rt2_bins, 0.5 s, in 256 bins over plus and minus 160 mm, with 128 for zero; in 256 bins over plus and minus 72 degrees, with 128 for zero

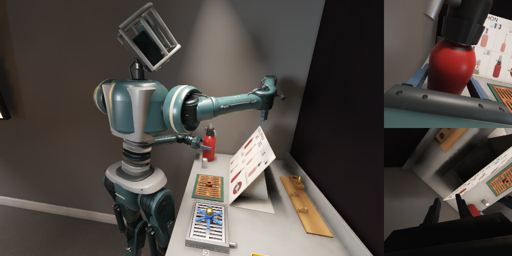R 566 -420 320, 0 -2 -100, -99 15 0, 36. L 486 -129 99, 36 -92 -18, -93 -36 0, 83. Base. Camera -500 -574 573, 81 49 -31, 52 -85 4

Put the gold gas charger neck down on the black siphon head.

0 105 64 94 117 129 136 171 128 128 128 128 128 128 86 128 128 128
